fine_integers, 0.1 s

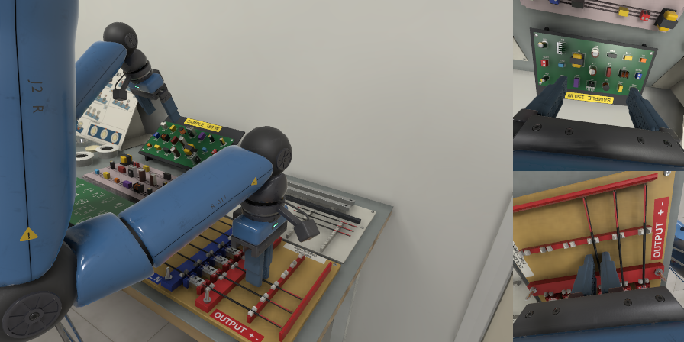R 325 -261 833, 0 0 -100, -100 -3 0, 13. L 551 239 986, 50 3 -87, -1 100 3, 94. Base. Camera -60 -505 1223, 76 51 -40, 58 -82 5
32513,-26055,83310,-22582,21808,-38,1335,55082,23920,98553,-38,26181,378,9400,0,0,0

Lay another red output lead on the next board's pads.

32525,-26056,83984,-22583,21808,-37,1335,55078,23938,98567,-38,26183,378,9400,-9,-2,-2
